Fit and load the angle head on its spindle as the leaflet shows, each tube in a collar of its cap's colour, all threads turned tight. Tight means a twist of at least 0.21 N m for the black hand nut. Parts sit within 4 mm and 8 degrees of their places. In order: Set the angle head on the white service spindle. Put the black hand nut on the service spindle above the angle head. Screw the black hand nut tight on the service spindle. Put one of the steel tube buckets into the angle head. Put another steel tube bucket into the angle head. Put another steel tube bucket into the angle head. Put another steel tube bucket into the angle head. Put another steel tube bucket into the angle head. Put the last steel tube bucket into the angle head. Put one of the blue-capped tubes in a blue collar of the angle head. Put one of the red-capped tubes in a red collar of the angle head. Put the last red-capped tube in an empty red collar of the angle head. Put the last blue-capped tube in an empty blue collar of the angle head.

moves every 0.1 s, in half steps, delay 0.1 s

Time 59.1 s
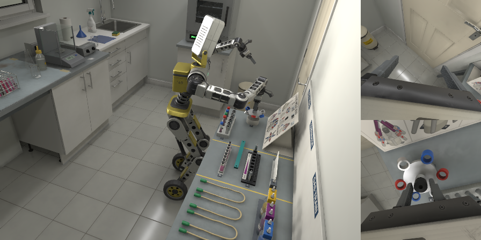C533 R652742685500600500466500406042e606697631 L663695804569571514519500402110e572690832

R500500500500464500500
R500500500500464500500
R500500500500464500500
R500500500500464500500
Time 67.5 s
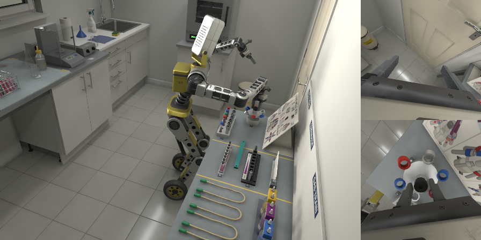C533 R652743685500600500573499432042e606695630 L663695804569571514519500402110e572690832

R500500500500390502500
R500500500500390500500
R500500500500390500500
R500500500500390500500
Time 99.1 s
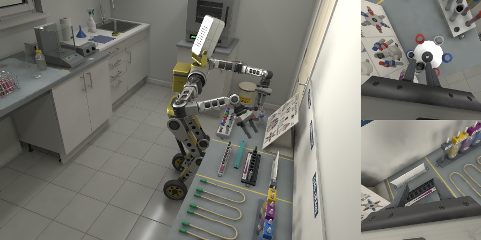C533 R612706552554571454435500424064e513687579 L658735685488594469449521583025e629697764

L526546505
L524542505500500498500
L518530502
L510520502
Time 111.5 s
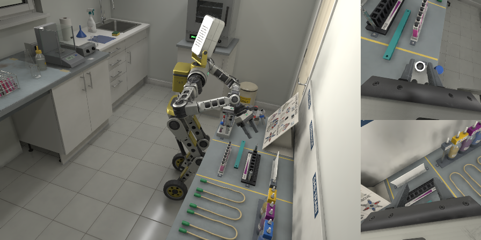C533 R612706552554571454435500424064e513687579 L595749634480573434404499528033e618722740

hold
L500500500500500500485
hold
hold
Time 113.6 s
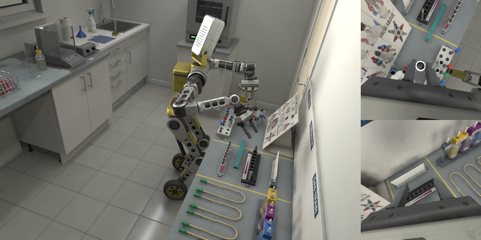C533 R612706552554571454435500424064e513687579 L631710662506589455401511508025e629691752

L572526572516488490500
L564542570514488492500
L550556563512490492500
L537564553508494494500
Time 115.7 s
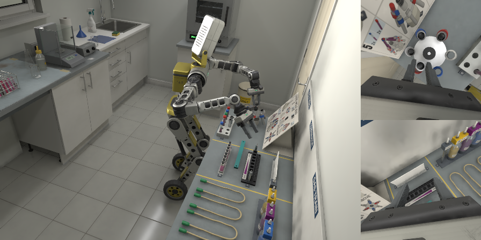C533 R612706552554571454435500424064e513687579 L656740694521594473402521497025e627701776

L508532518
L504520510
L500508504
L500502502
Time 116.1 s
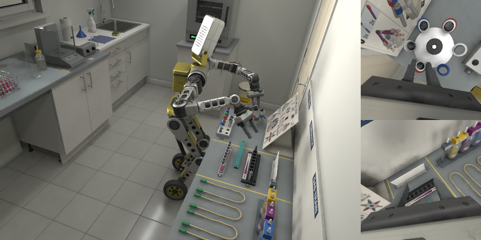C533 R612706552554571454435500424064e513687579 L657746697521594473402520497025e625704780

hold
hold
L500498500500500500510
L500498500500500500508
L500500500
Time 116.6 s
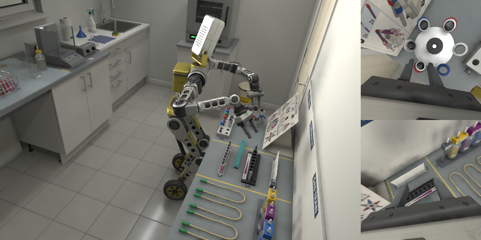C533 R612706552554571454435500424064e513687579 L657746697521594473402521497035e625704780

hold
L498494496
L496480490
L487462476498496500500
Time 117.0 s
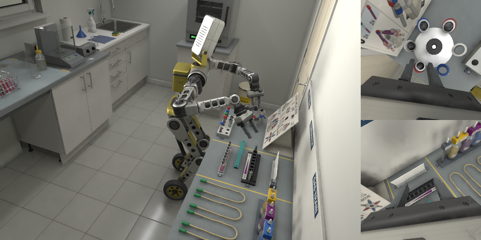C533 R612706552554571454435500424064e513687579 L657745696521594473402520497033e625704780

L469446459494490500500
L449444451490482502500
L431456446484476504500
L421474446482472504500e503516466
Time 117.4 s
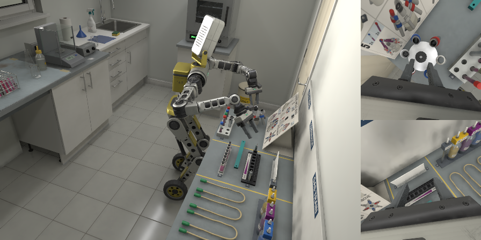C533 R612706552554571454435500424064e513687579 L649734687523593470403519486033e627701774

L419488452480470503500
L421498454480468505500
L421504456480468505500
L419512458480470505500
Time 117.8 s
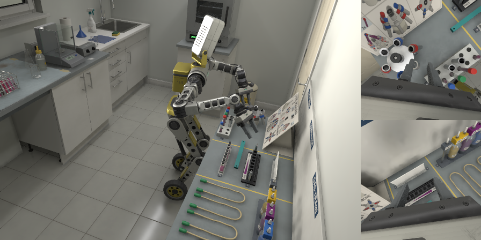C533 R612706552554571454435500424064e513687579 L631732677528588462409512461033e627705766

L415522458480470505500
L421532462482472504500
L433540466486476504500
L453542477490484502500
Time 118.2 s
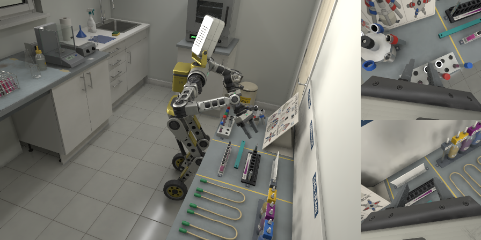C533 R612706552554571454435500424064e513687579 L611738667535583456420502440033e624715752

L474538489494492502500
L490526498498496502500
L500512500
hold
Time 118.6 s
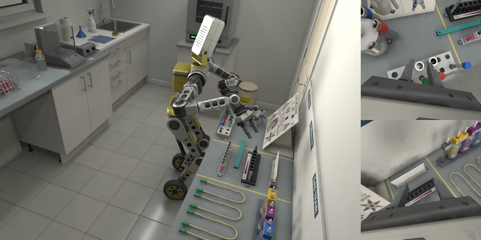C533 R612706552554571454435500424064e513687579 L608744666536582456423500436033e622719750

hold
L500500500
L500506500
L500516498
L500522500
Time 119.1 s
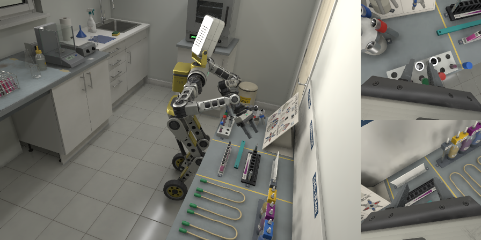C533 R612706552554571454435500424064e513687579 L608745665536582456423500436033e622719751

L502524500
L500518500
L500508500
L500502500
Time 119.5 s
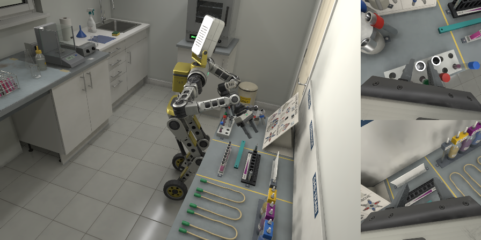C533 R612706552554571454435500424064e513687579 L608750665536582456423500436033e621721752

hold
L500500500500500500485
hold
hold
hold
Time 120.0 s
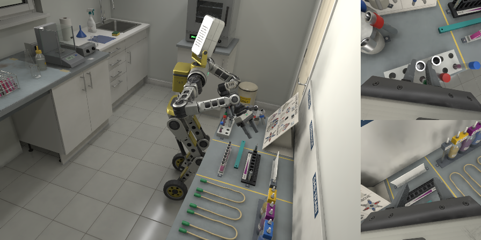C533 R612706552554571454435500424064e513687579 L608750665536582456423500436025e621721752

L500492500500500500492
L500480500
L500458500
L500436500
L516428504502492506500e524442489
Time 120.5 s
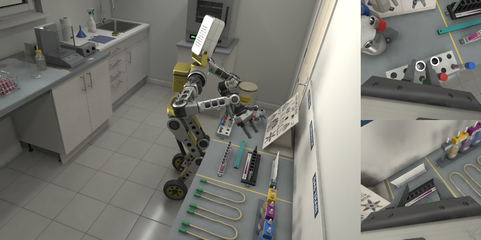C533 R612706552554571454435500424064e513687579 L608745665536582456423500436025e621719751

L540432511502482514500e524442501
L558444520503476520500e516462512
L561460524503474524500e510478518
L563472524503474522500
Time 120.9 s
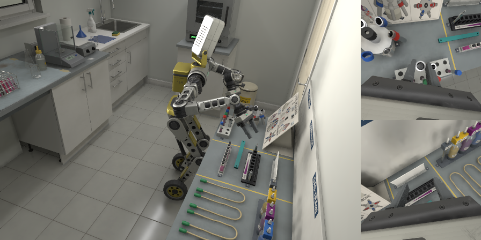C533 R612706552554571454435500424064e513687579 L616730668533586461431494428025e626709750

L563478524503474522500e511470524
L563482526503474522500e511466526
L561484526501474522500e507476522
L563490530501472522500e504488516
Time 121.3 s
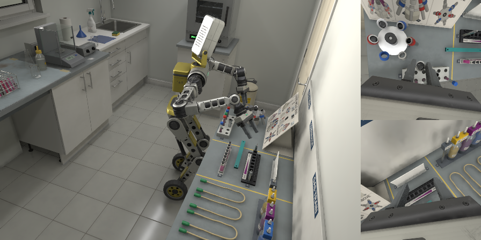C533 R612706552554571454435500424064e513687579 L630725673524592469449485416025e628703755

L567492532503472522500
L567500534503476520500
L565510536504480518500
L547518529502484514500
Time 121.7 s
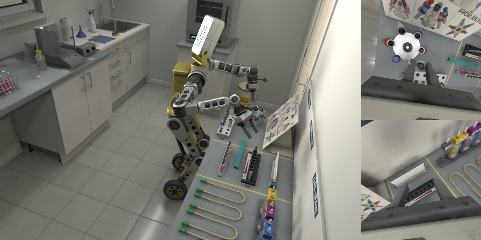C533 R612706552554571454435500424064e513687579 L646724681512596475472479406025e628701760

L518524514502490506500
L498520504500496502500
hold
hold
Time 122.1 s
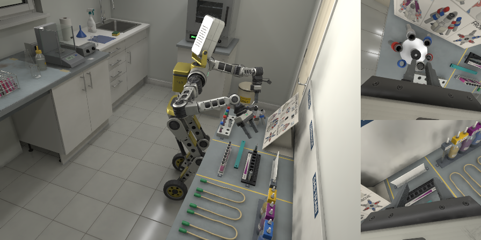C533 R612706552554571454435500424064e513687579 L650728684508597477479479405025e628703761

L500500498
hold
L498502500
L496506500
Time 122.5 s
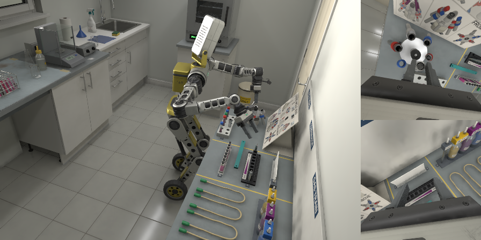C533 R612706552554571454435500424064e513687579 L650728684508597476479478405025e628703761

L496510500502500502500
L494512498
L490518498
L484526498
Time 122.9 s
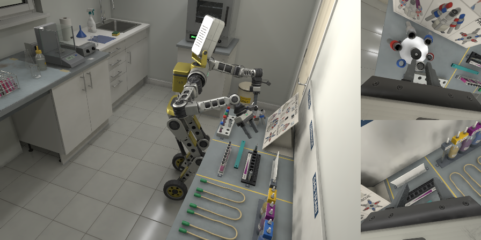C533 R612706552554571454435500424064e513687579 L648731684507597477479479404025e628704761

L480534497
L476542495
L474546495
L474544497
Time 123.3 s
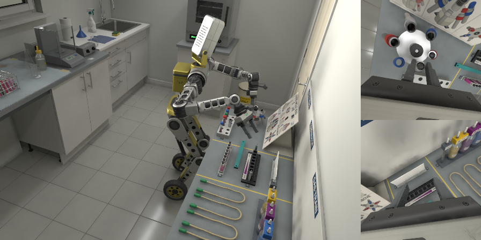C533 R612706552554571454435500424064e513687579 L643740683507597477479479404025e626710762

L478536497
L486526498
L492514498
hold
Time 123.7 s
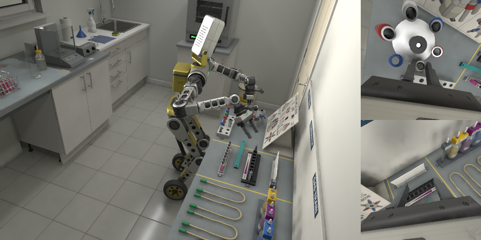C533 R612706552554571454435500424064e513687579 L640746682507597477479479404025e625713763

L498500500
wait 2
L500502500500500500510
L500502500500500500508
hold
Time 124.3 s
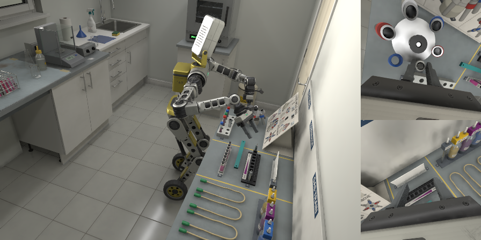C533 R612706552554571454435500424064e513687579 L639746682508597477479479404036e625714763

hold
L504492500
L510480502
L508470496498506498500
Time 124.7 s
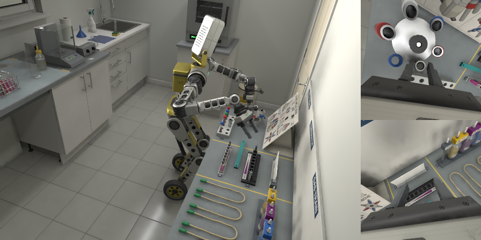C533 R612706552554571454435500424064e513687579 L640746682508597477479479404033e625713763

L498464488494516494500
L483466480492526492500
L473478475490530490500
L467488475488532488500
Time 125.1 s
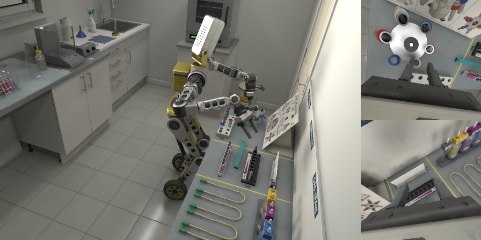C533 R612706552554571454435500424064e513687579 L638738679509595472465476410033e626710762

L467494477488532488500
L471496477488534488500
L473496479490534488500
L472498481490532488500
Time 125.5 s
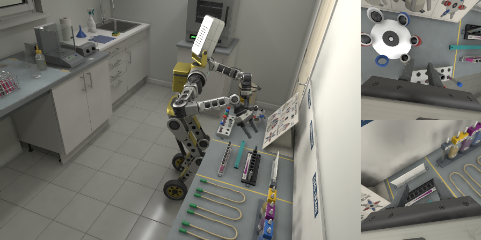C533 R612706552554571454435500424064e513687579 L632737675509592462444473422033e625711763

L472498481488532490500
L472498481488532490500
L472500481488534488500
L474500481488534488500
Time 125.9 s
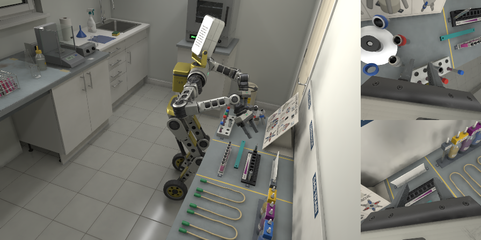C533 R612706552554571454435500424064e513687579 L626736670507588453424474441033e625713764

L474500483488532488500
L474502483490532488500
L474502481490532490500
L472502481488532490500
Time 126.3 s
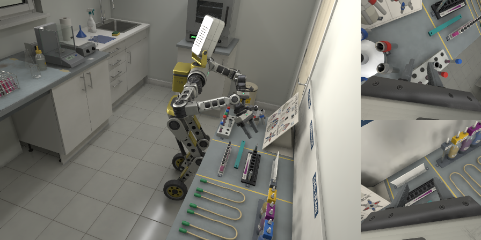C533 R612706552554571454435500424064e513687579 L620736666502583444409478464033e624715765

L472502481488534488500
L472504481488534488500
L473504479488532490500
L471506479490532490500
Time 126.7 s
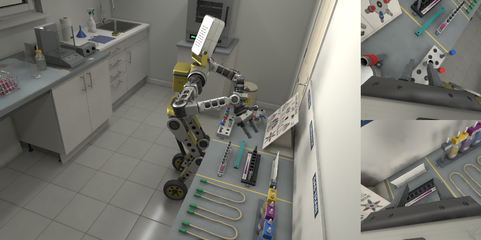C533 R612706552554571454435500424064e513687579 L614737662494578438402485491033e623717765

L469510479490532488500
L467514477488532488500
L467518477488530490500
L472524483492524492500
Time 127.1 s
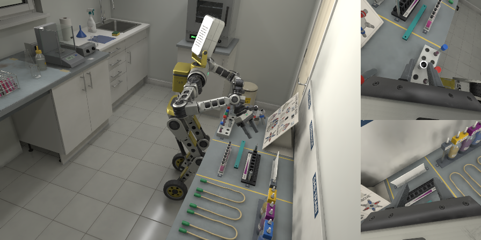C533 R612706552554571454435500424064e513687579 L607739657485574434401494516033e622719762

L482524490494516494500
L492518494496510496500
hold
hold
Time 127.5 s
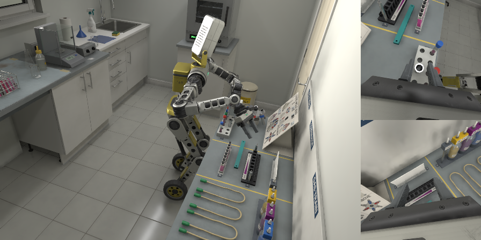C533 R612706552554571454435500424064e513687579 L603744655479572433405500530033e621722761

hold
L500510502
L500520502502498500500
L500524502
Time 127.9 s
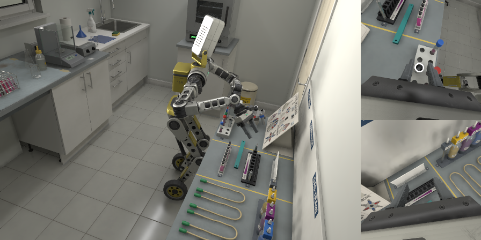C533 R612706552554571454435500424064e513687579 L603746655479572433405500530033e620723761

L500520500
L500514500
hold
hold
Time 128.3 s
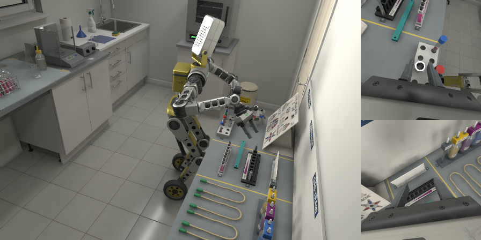C533 R612706552554571454435500424064e513687579 L603749655480572434404500529033e619724762

L500500500500500500485
hold
hold
hold
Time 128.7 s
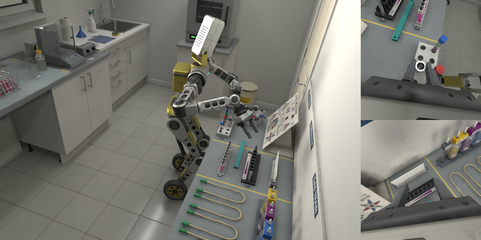C533 R612706552554571454435500424064e513687579 L603749655480572434404500529025e619724762

L502496500
L502484500500500500492
L500468500
L500446498
L506426500502496502500
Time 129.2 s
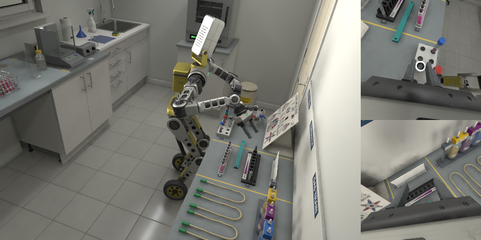C533 R612706552554571454435500424064e513687579 L603746655480572434404500529025e620723761

L526418511508490504500
L549422521514484506500
L567436532520478509500
L577452538522476511500
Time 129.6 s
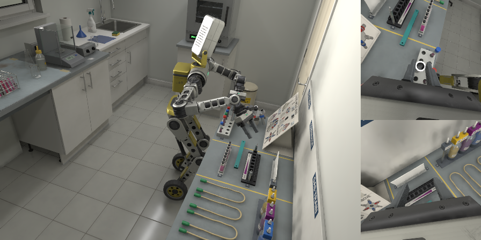C533 R612706552554571454435500424064e513687579 L611727658483576438402494520025e626709760

L579468540522474511500
L579478540524474509500
L579486542524474509500
L581492546524474511500
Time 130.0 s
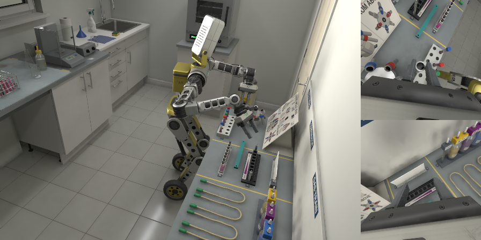C533 R612706552554571454435500424064e513687579 L626721666487584448401486501025e628702761

L583500554522474511500
L580508558522476509500
L566522560520480507500
L549534555514484504500
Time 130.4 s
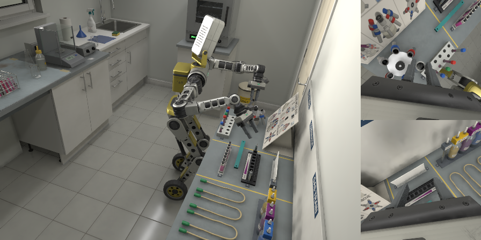C533 R612706552554571454435500424064e513687579 L644721677489591461404479479025e629696763

L525534541508490502500
L505528522504496502500
L498516508
hold
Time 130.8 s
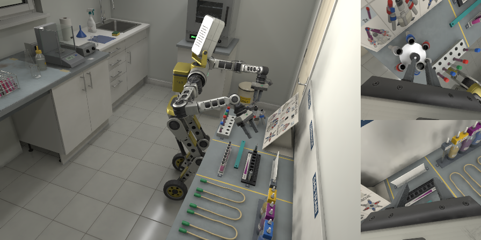C533 R612706552554571454435500424064e513687579 L650728686489594467407479470025e629697768

hold
L498502500
L498504502502500500500
L496510504
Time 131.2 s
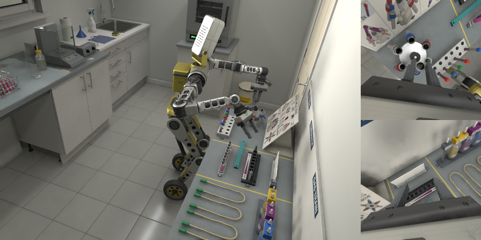C533 R612706552554571454435500424064e513687579 L650729687489594467407479470025e629698768

L494514506
L492522510
L490528514
L486538518
